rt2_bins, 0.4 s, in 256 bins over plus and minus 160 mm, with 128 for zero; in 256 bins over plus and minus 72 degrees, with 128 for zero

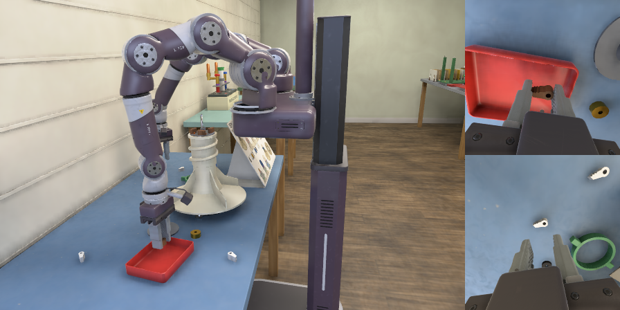R 547 -158 109, 1 0 -100, -66 -76 -1, 32. L 288 369 45, -1 -1 -100, -10 -99 1, 31. Base. Camera -159 1135 548, 28 -92 -29, -96 -28 -4

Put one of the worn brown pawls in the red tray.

0 128 128 128 128 128 128 168 128 129 111 128 128 128 252 128 128 128
